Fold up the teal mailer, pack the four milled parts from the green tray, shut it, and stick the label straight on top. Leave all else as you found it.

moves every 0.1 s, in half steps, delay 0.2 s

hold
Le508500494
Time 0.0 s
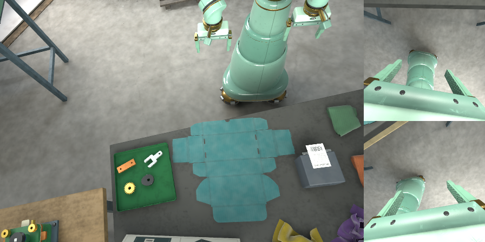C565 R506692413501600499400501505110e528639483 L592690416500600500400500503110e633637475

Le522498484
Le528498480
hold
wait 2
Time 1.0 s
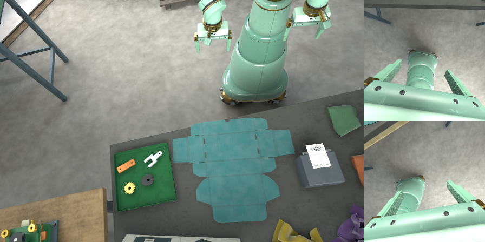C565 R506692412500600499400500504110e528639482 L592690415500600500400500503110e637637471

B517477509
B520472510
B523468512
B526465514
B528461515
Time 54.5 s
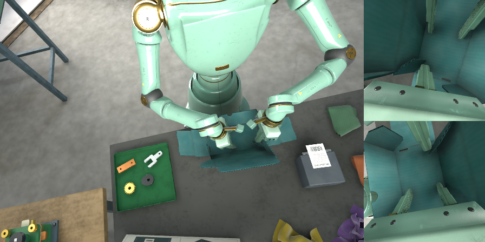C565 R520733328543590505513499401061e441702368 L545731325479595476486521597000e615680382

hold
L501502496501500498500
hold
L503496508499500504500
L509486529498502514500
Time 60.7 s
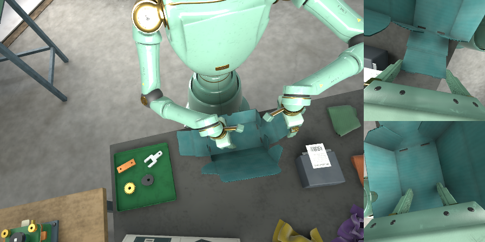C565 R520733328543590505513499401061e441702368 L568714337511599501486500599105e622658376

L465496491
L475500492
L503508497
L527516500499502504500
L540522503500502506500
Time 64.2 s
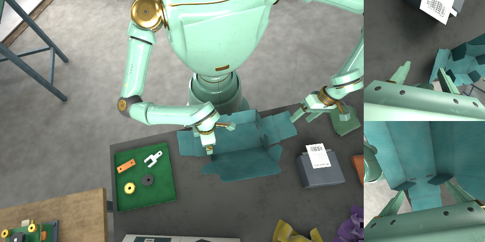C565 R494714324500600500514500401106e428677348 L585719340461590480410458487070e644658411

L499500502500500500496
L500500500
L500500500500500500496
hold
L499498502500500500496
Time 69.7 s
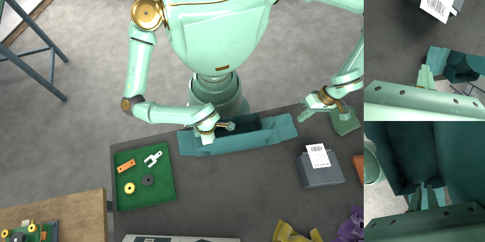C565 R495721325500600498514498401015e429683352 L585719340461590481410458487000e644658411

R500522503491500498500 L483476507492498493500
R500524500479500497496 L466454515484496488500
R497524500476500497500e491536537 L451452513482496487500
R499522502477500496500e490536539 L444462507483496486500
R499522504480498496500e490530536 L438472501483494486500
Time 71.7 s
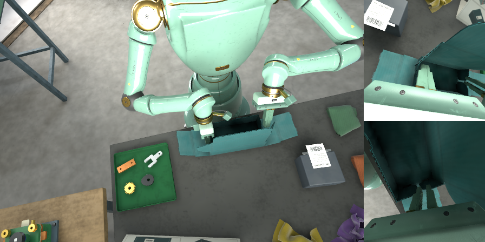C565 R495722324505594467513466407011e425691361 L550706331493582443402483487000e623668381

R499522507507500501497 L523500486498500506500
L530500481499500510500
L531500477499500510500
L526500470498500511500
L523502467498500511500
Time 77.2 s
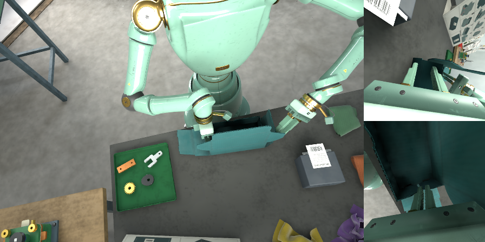C565 R495722325505594467513467407006e425691361 L560712326436559451435424493035e641664407

L467516498501500496500
L470522498502500491510
L476524497501502487500
L483528498502502483503
L487530499503500476500
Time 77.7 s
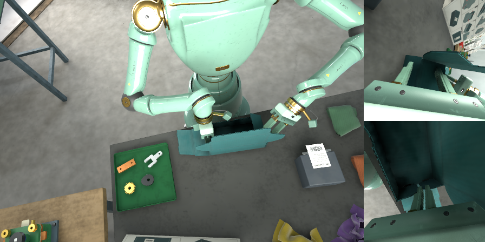C565 R495722325505594467513467407007e425691361 L549716325437561451434426493057e635671401

L490528499505500470500
L490528499506502466500
L491530498505502464493
L494530498503500463500
L494530500503500463490
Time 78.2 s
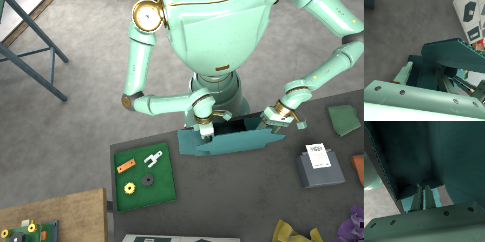C565 R495722325505594467513466407007e425691361 L546722325453575453418443491060e629674394

L500530500500500463500
L499528502496498462490
L506524500493498462500
L504520501492498464490
L507514501482498466493
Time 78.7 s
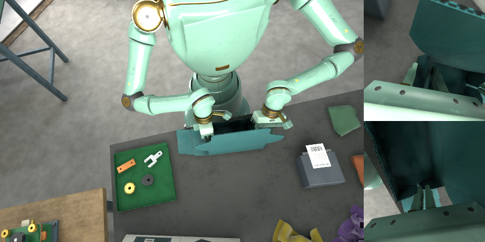C565 R495722325505594467513467407007e425691361 L547728325483586451403476490035e620676384

L506508502478500470494e474516493
L510504501486500477500
L510502501496500483490
L511500502501500487500
L510500501502500489500
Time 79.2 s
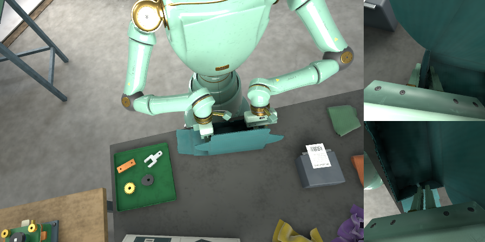C565 R495722325505594467513467407007e425691361 L548730325508579439401503490020e612680380

L511500499
hold
hold
L504510498
L501516498
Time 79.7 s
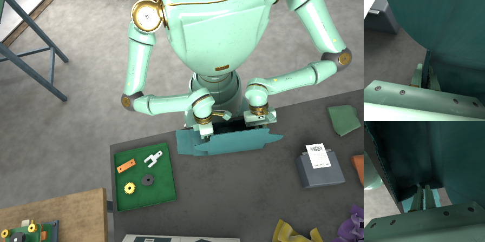C565 R495722325505594467513467407007e425691361 L549730325512578439401509491013e611680380

L501520498
L501524498
L503526500
L503528500504498495507
L501528498
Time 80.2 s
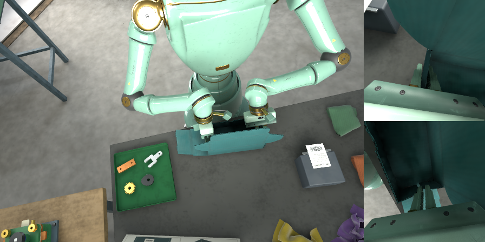C565 R495722325505594467513467407007e425691361 L549731325512578439401509491014e611681380

L501530498
L501530498
L501532498
L501530498497496495500
hold
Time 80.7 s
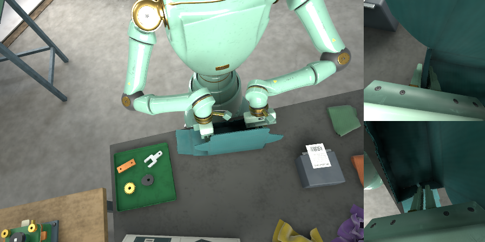C565 R495722325505594467513467407007e425691361 L549732326512580441401508492014e611681380

hold
R499486504 L501524496
R495452506 L501518496
R478430507 L503514497
R458434511504506498493 L503510497
R442450505513534488500 L501508496
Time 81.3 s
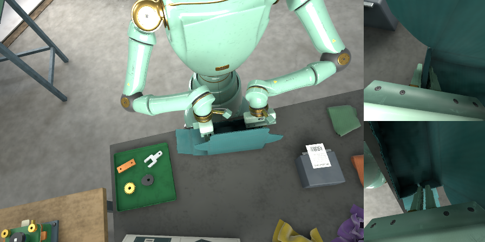C565 R495717326505595468513468406007e425688358 L549733326511580441401508492013e611681380

R433468498525564474500e432460515
R427482492530578468500e424470535 Le493500496
R424492492530582468500e423474549
R429508494530580468500e426480560
R433522492530580468500e432486568
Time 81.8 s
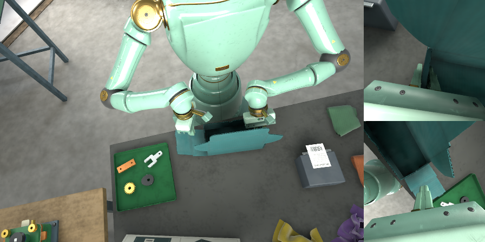C565 R479705327511597480470484406000e408677359 L549732326512580442401508491013e611681380

R441536491530580468500e444492570
R448550492528578468500e455496570
R461554493525570471500e467500562
R473548495521560476500e479504548
R484536497514542483500
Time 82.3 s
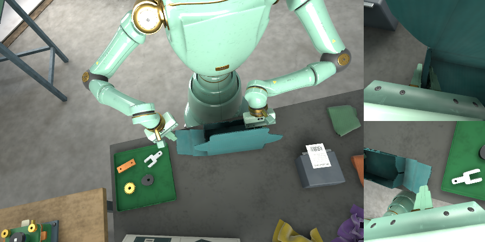C565 R462712325532594492415526454000e391673378 L549732326512580441401508491013e611681379

R491522498509526489500
R496510499504512495500
R498504499
hold
hold
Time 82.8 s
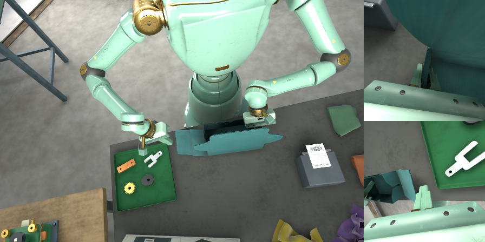C565 R457721324543590490410543491000e388674386 L549732326512580441401508491013e611681379

R507508482486508498500
R513518466470514498500
R519526463464516498500
R528520471468516494510
R554482486483512474500
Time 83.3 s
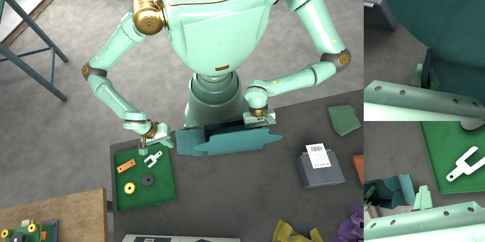C565 R458723320543588479410542491000e389677388 L549732326512580442401508491013e611681379

R577444500496506456523
R570446505503502454500e515522510
R551466505504500461507e517524514
R549478505502500470500
R551478505501500477506
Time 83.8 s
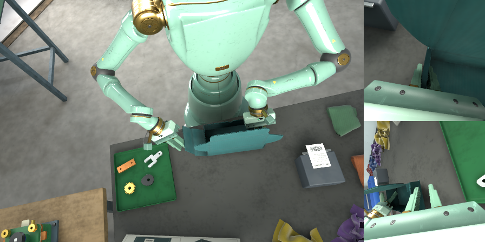C565 R472716317561570463423563493023e393685393 L549732326512580442401508491013e611681379

R557484505502500486500
R557490505501500493507 L504510498
R551500505
R541510504500500500505
R533516505500500503500
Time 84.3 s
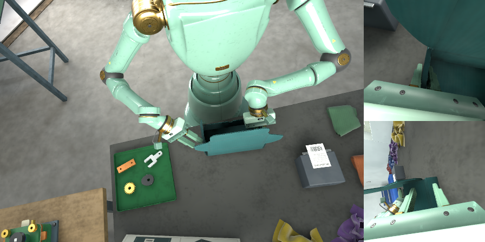C565 R487712318573559465435576494042e400692392 L549732326512580441401509491013e611680379

R526520504499500507510
R519524503498498514500
R514528502498498517500
R511530502497498524500
R509528502498500530500e530514478
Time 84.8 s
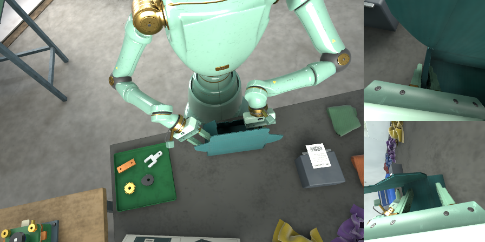C565 R495716319569562464431573493058e407697389 L549732326512580441401509491013e611680379

R504524501497500534500e534512474
R504524501497500537496
R503524500497500537500
R498524499495500536491
R496522499490500536500
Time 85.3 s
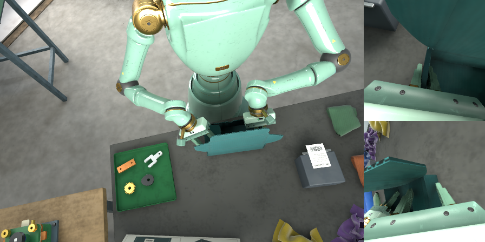C565 R498723319550578462414550492054e415700383 L549732326513580441401509491014e611681379

R496520499485502535490
R493516499484504537489
R493514499484502534490
R491508498477502530500
R493506502472500526494
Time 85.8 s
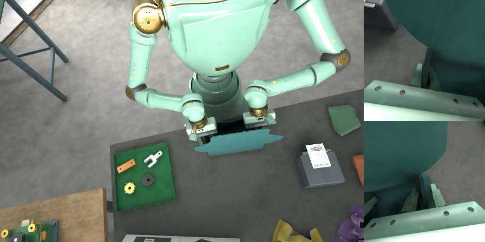C565 R496728319520586453402518490034e424703379 L549732325513580441401509490014e610681379

R489506501480500520500
R484508500494500516490
R481508497500500516490
R484508497500502516491
R486508498
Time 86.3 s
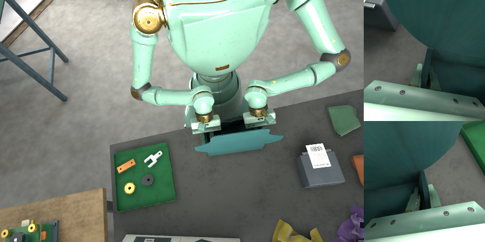C565 R495728319504578438401496490019e428705380 L549732325513580441401509490013e610681379

R493508499502502507500
hold
hold
R496514499502502504496
R496520499502502504509
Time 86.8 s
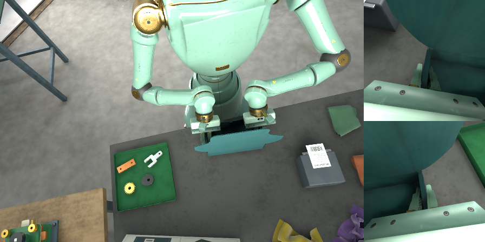C565 R493728319499578437401491490012e429705380 L549732325513580441401509490013e610681379

R496526499
R496530499502502507500
R498524499e497496495
R498524499
R498526499
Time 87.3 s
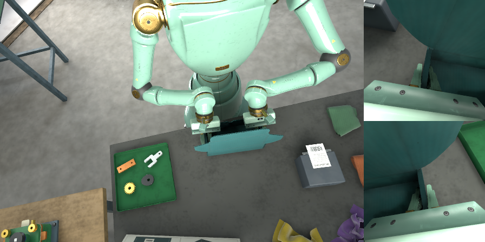C565 R493731319499578437401491490014e428705381 L549732325513580441401509490013e610681379

R497526497
R497526497
R497526497
R497526497
hold
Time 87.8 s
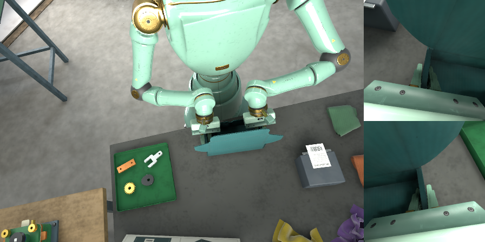C565 R493732320499579439401491490014e428705380 L549732325513580441401509490013e610681379

hold
R498514496 L501508498
R498504496497500503518 L500506500498500496518
R498502496
hold
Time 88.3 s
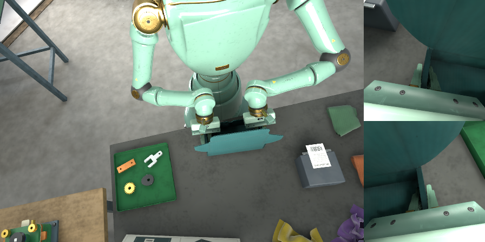C565 R493732320499579439401491490014e428705380 L549732325513580441401509490013e610681379

hold
R498498499500502500500 L499500502500500500500
R498470511514502496500 L498470514512498505500
R497438524526502491500e542516507 L499438526525498511500
R499436526528502492500e553518509 L499436526524498513500
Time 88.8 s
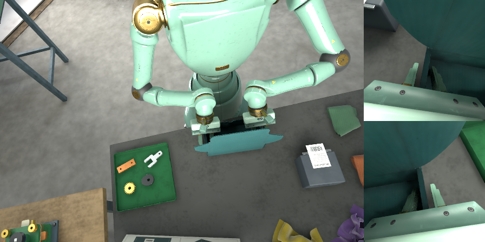C565 R493731319498579439401489490032e429705380 L549732326513580441401510491031e610681379

R500452518521502494500e559516512 L499454520519498509500
R500460516518502495500e556512506 L498460514518500507500
R498460514517500496513e501480456 L500460516519500509495
R470460511517500499500e419434408 L512464516516502522500
R425462504518502500524e368404408 L527470515513504537495
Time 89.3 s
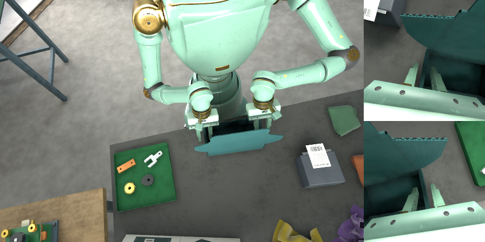C565 R492717325503591458400498490032e442709383 L548718331506590458400502491031e614674376

R402464497520502501500e363400441 L536472513510508549500
R397468490520500501513e378404473 L540470511508508552494
R397472482520500501500e393410495 L542470507508508552500
R398476474520500501513e414426510 L541472504509508550495
R400480469520500501500e439448518 L544472498508508549500
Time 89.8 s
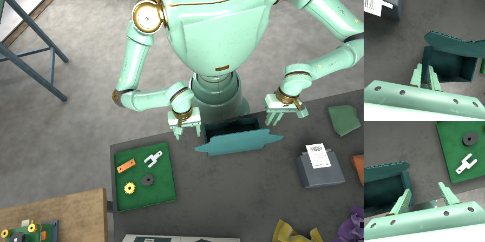C565 R474707325502596472400499490071e413687365 L556709335472591469405469494015e630670391

R401484464517502502514e456462520 L545474494506508551500
R401488461517502502500e467470514 L545476488508508552500
R402490460517500502513e476474506 L543478484509506550490
R411494459516500503500e486476498 L540480482507506546500
R422496461513500503500e492476493 L534484482506506542500
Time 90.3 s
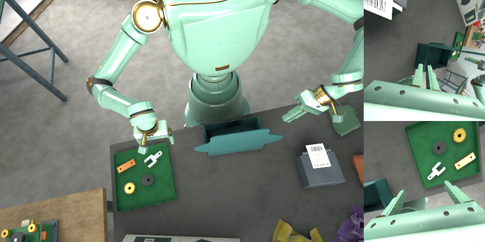C565 R446702316501599489400500490097e397673369 L568702334431570479429429497010e640667409

R443496471509500502500e494478492 L525490487504504532500
R463498484e494482495 L515494492501504520500
R482500493502502501500 L508496497502502510500
R494498498
L499500502
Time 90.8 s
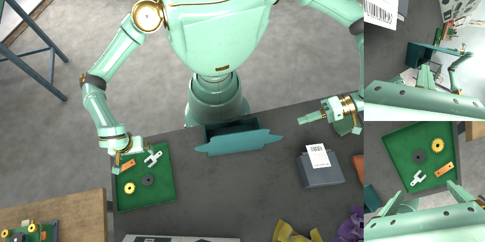C565 R428701307501600500401501490110e394667368 L576698330411543486457410496000e638671409

hold
hold
hold
R490508499500468500492
R479516497500438500484e501512508
R474518496500428500500
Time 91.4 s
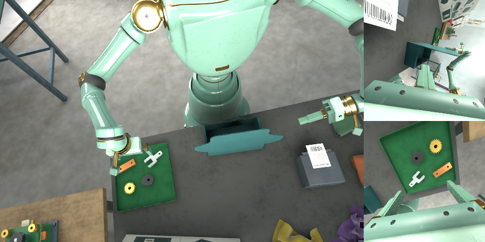C565 R427701307500600500400500491110e394667368 L576698330410542486458409496000e638671409

R473518498500428500492
R474518499500428500500e502514510
R476518497500428500493
R474518496500428500500e502514507
R476520497500428500492e502512507
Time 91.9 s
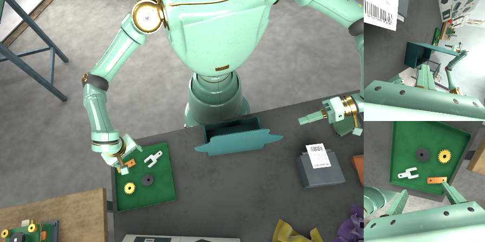C565 R421706306500600500427500432086e394671371 L576698330410542486458409496000e638671409

R476518497500428500500e506516505
R476518497500428500492
R476518497500428500500e505512507
R476518497500430500492
R476516497500436500500
